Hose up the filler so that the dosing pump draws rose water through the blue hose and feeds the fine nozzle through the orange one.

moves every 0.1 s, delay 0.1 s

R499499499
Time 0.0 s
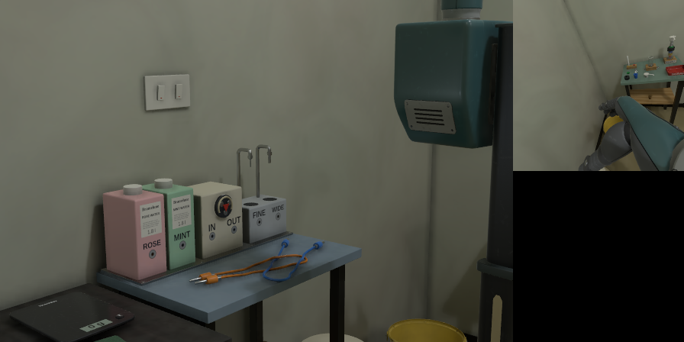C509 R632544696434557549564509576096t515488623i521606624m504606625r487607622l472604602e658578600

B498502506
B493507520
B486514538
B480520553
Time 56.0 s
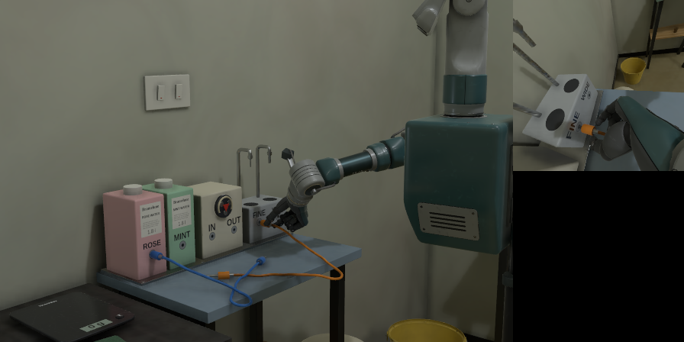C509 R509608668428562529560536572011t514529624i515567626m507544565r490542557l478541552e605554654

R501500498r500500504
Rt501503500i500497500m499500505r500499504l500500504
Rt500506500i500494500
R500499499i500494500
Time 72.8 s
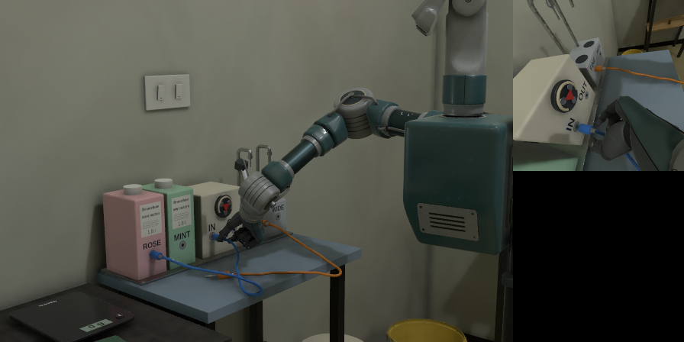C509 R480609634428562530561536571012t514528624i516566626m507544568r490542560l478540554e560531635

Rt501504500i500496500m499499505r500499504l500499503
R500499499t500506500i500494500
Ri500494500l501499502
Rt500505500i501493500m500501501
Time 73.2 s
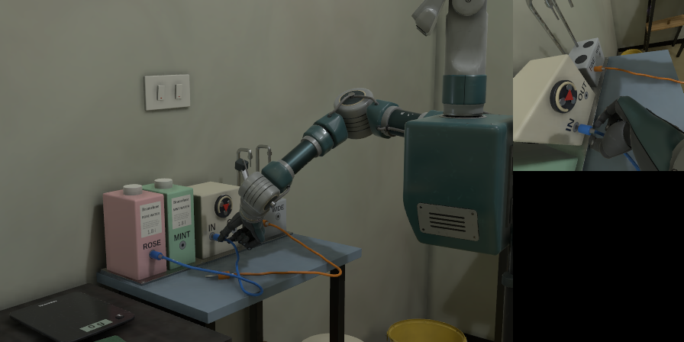C509 R480609634428562530561536571006t515532625i516562626m506543573r490540566l478539559e560532635

Rt500505500i501493500
Rt500505500i501493500
Rt500506500
Rt501511496i502487495m500500499r500500499l500500499
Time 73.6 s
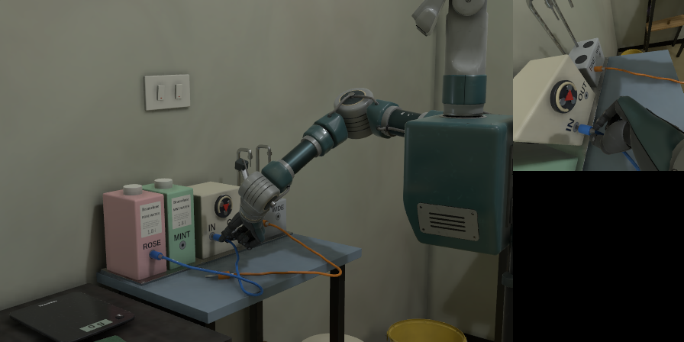C509 R480609634428562530561536571000t515535625i516557627m506544574r490540566l479539559e560532635

Rt503525490i505473488m500500497r500500497l500500498
Rt504535483i507464481l501500497
Rt504534484m500500497r500500497
Ri507465482m500500497r500500497l501501497
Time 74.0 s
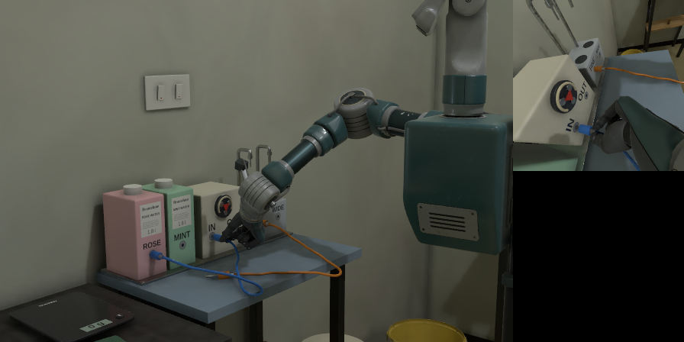C509 R480609634428562530561536571000t515537625i516555626m506544571r490540563l479539557e560532635

R499499499m500500497r500500497
Rt503527489i505472487m500500497r500500497l500500498
R498500500t502522491i504477490m500500497r500500497l500500498
R498500500499500502500t503525490i505474488m500500497l500500498
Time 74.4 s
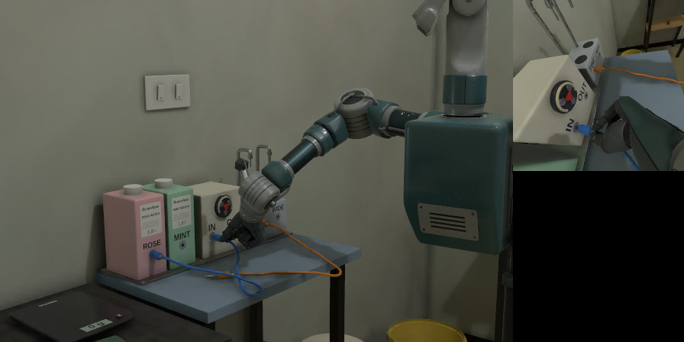C509 R480609634428563530561536571000t515537625i516555626m506544568r490540560l479540554e560532635

R497499501498500503500t503529488i505470486m500500497r500501497l500501498
R496498504497500503500t504531486i506467484m500500497
R494497506496500504500t504534484i507465482m500501498l500501499
R492496507496500505500t505534484m500501498r499501499l500501499
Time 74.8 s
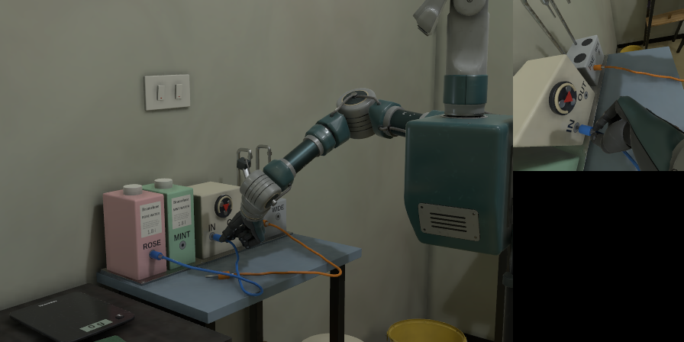C509 R480609634427562529560539569000t514537625i516555626m506544565r490541557l479540552e561532636

R490496509495500505500
R490497509495500506500r499501499l500501499
R490498508495499506500
R492499506495499506500
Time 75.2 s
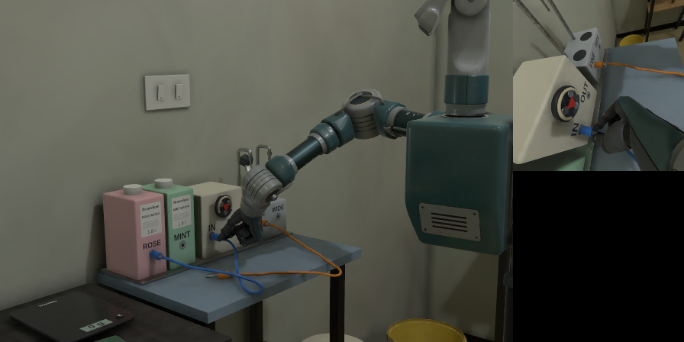C509 R478608636422558524557550565000t510538624i516554626m506545563r490542556l478542551e564533639

R493498505494500507500
R493498505494500507500
R492499505495499507500e509501506
R492498505497499505500
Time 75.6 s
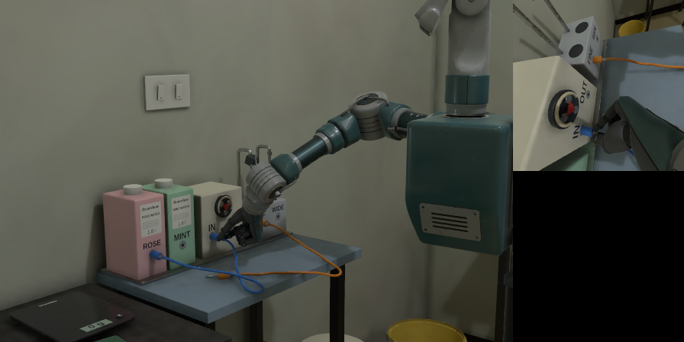C509 R478608637418554518553560560000t509538624i516554626m506545563r490542556l478542551e569534642

hold
R491498504
hold
R492498504
R495499501
R499500499
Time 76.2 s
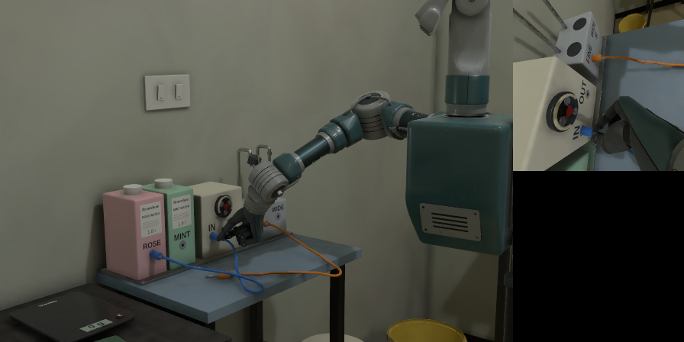C509 R478608637417553517552562559000t509538624i516554626m506545563r490542556l478542551e570534643

R500500497
R501500496
hold
Rt509533485i506468483r500501500
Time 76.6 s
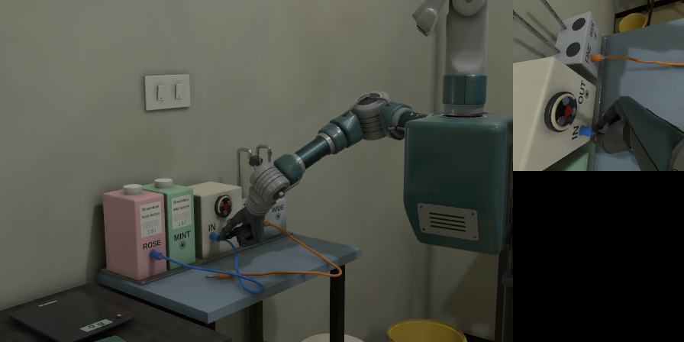C509 R478608637416552517551563559000t509537624i517553626m506545563r490542556l478542551e571534643

Rt508524490i504477489m500500503r500500501l500499501
Rt506507497i500495497m500499506r500499506l501498505
Rt505495500i498510500m500499510r501497506l500499506
Rt506494500i499511499m500499508r500499508l501498507
Rt505493500i499511499m500499504
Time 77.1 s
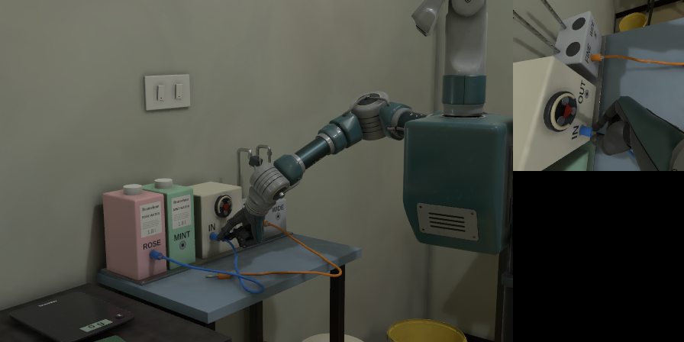C509 R478608637416552517551563559000t511535624i516555626m506544568r490541561l478540555e571534643

Rt502496500i499506499m500500502
Rt500499500i499501500l500500501
R500500499r500500501
Rm500500501
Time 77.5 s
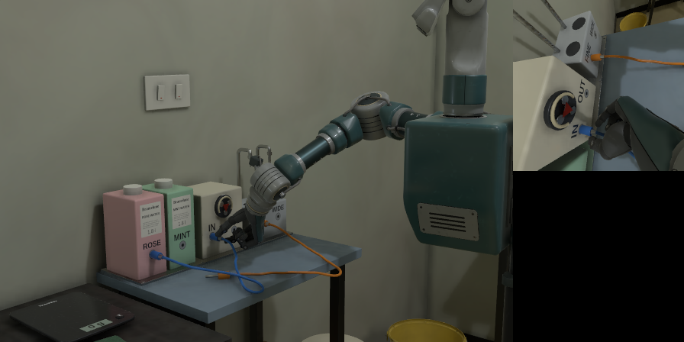C509 R478608636416552517551563559009t516530624i515564625m506543574r490540566l478539559e571534643

R500500499
Ri500499500
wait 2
R505492499t500494500i500506500
R511485499501498499500t500492500i500508500
R516479496503494497500
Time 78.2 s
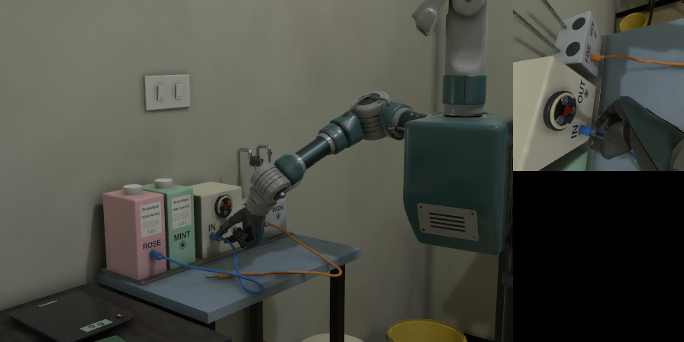C509 R479607636416552517551563559009t515529624i515564625m506543574r490540566l478539559e572533644

R519478493504491495500
R517483489505488494500
R513491487506486493500
R509496485507485492500e502488498
